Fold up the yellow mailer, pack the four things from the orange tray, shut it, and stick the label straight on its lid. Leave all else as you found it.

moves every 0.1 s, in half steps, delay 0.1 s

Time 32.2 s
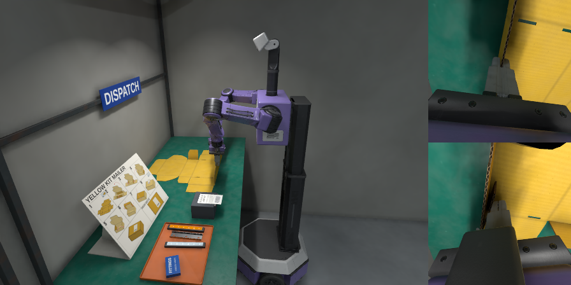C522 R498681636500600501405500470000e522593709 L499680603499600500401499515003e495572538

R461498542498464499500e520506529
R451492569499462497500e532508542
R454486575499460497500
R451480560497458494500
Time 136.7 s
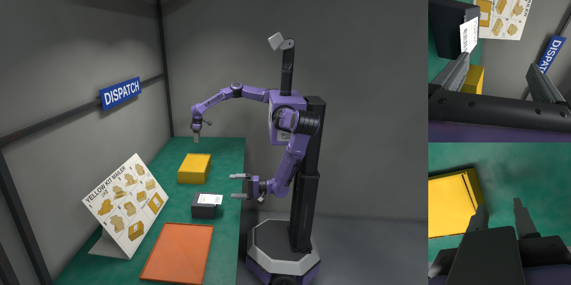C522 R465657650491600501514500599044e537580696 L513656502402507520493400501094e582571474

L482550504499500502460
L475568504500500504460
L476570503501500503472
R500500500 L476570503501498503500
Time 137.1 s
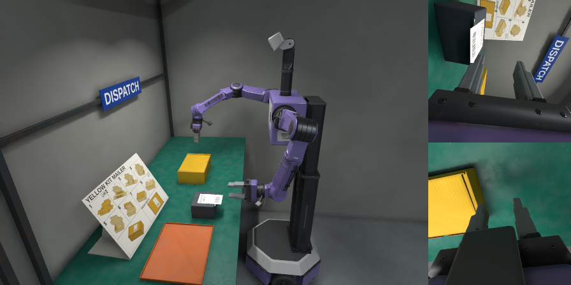C522 R465657650491600501514500599044e537580696 L510664503402505520495400501034e578583472

L477564505501498503500
L471544507500498504500
L467522507500500504500
L462508507500500504500
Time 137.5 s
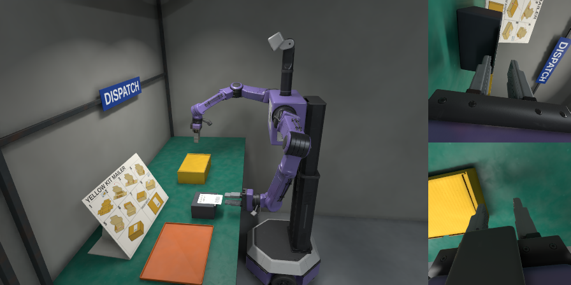C522 R465657650491600501514500599044e537580696 L505675504402502519498400501030e574594472

L464502508
L475500504501500503500
hold
hold
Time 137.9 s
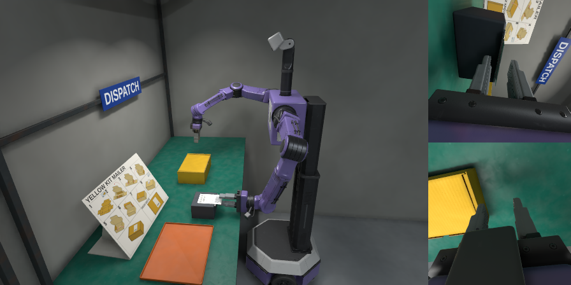C522 R465657650491600501514500599044e537580696 L499675505402500520500400500030e573597472

hold
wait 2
L500500500500500500470
hold
hold
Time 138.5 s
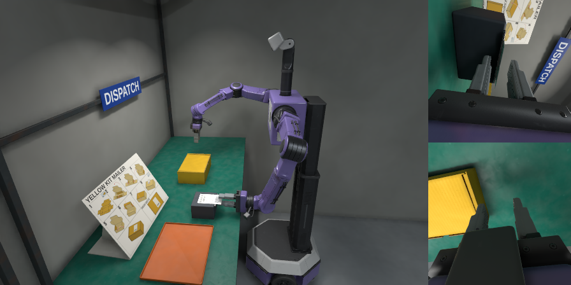C522 R465657650491600501514500599044e537580696 L499675505402500520500400500003e573597472

hold
L504492500
L509478500
L517460498
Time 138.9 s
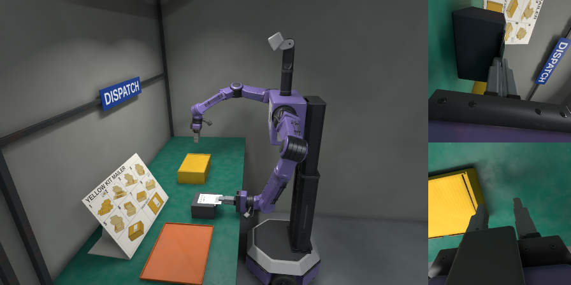C522 R465657650491600501514500599044e537580696 L499675505402500520500400500000e574596472

L524440497
R498498487 L516440520e516448500
R489498462501500503500 L495454563
R482500438502500505500 L473474604
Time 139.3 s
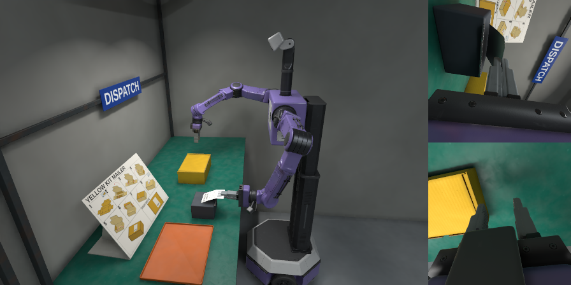C522 R465657649491600501514500599044e536580694 L503665506402500519500400500000e577587472

R477500426502500505500 L462486620
R478500424501500507500e481512444 L461492625
R479498425501500507500 L463496626
R483498427501500507500 L464498628
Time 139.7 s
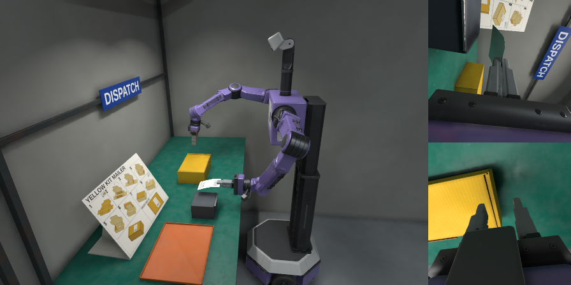C522 R461657636488599502514500599044e532582683 L496662528402500519500400500000e572597473

R480498428501500507500 L462500628
R478498427501500507500 L463502626e453592531
R477500426501500507500 L461502625
R479498425501500507500 L464504624
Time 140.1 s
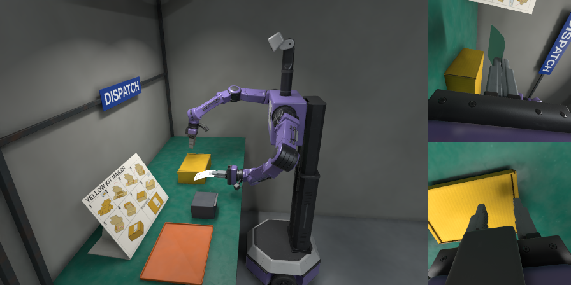C522 R457656623484599503515500599044e530583670 L489663551402499519501400500000e563614478

R481498426501500507500 L463502626
R484498441 L463502626
R490500465500500504500 L463500626
L463502626
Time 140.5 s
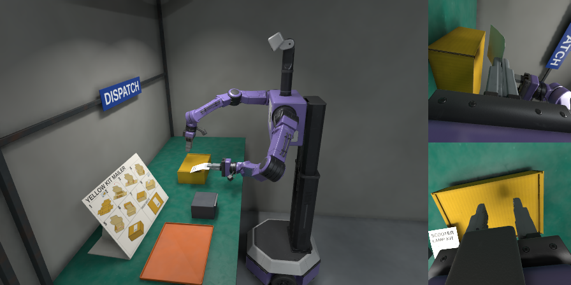C522 R453656611481598503515499599044e530586658 L483663574402499519501400500000e553630491

L463502626
L462502628
L463502626
L470502600
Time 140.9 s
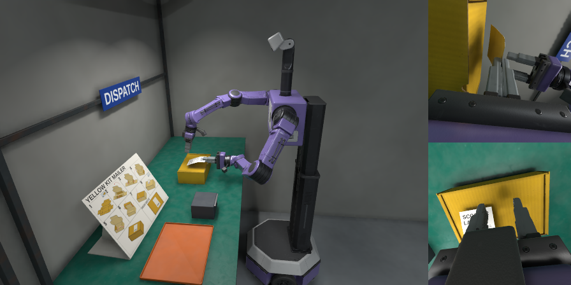C522 R453656610480598503515500599044e530586658 L476663597402499519501400500000e544642510

L483502557
hold
L500500500
L501500498500502500500
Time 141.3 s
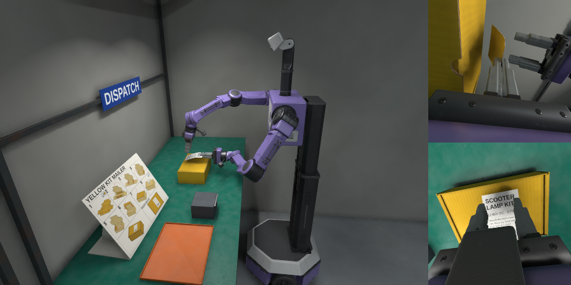C522 R453656610480598503515500599044e530586658 L473663607402500519500400500000e542644516

hold
hold
hold
hold
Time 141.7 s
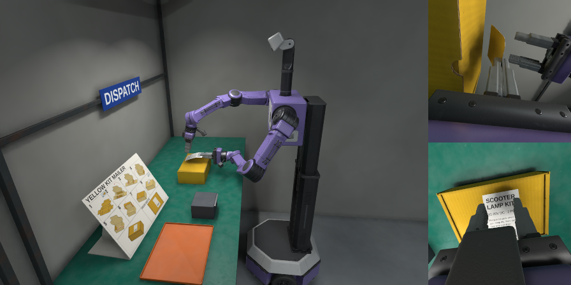C522 R453656610480598503515500599044e530586658 L473663607402500520500400500000e542644516

L501500498
R503498499e498504504
L501500498
hold
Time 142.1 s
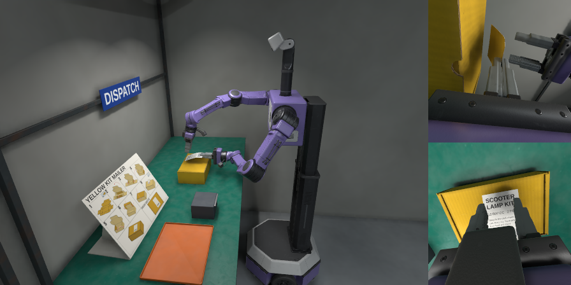C522 R453656610480598503515500599044e530587658 L473663607402500520500400500000e542644516

hold
R502514501 L504508502
R501530503 L507518504
R503542504 L507524504
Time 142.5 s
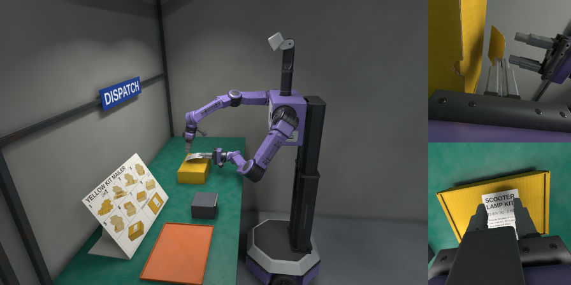C522 R454658610480598503515500599044e530588659 L474665607402500520501400500000e542644516

R501544503500498500500 L504524502499500497500
R502544501 L504524500499500493500
R501542503 L504524500499502490500
R502540501 L504518500499502490500
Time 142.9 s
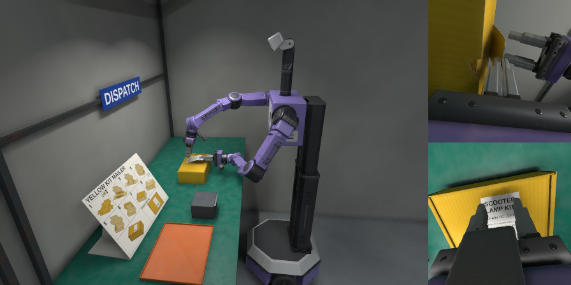C522 R454667610480598503514500599044e530591658 L474669607402503520497400501000e543645517

R502536501
R502534501
R502530501
R500520500
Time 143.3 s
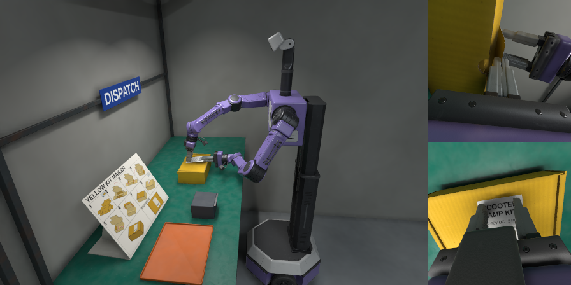C522 R454672611480598503514500599044e530594657 L475670607402505521495400501000e543645516

hold
hold
hold
L503500499500498500510
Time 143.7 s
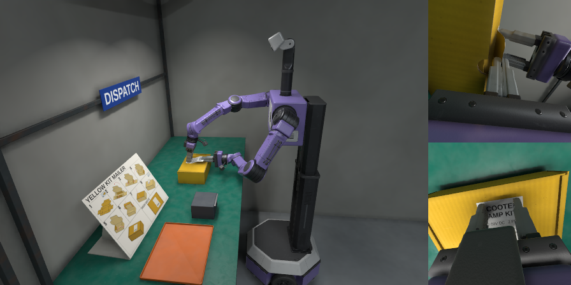C522 R454673611480598503514500599044e530595656 L475670607402505521495400501000e543645516

L504500497500498500508
L505500498
L513498498
L535496494
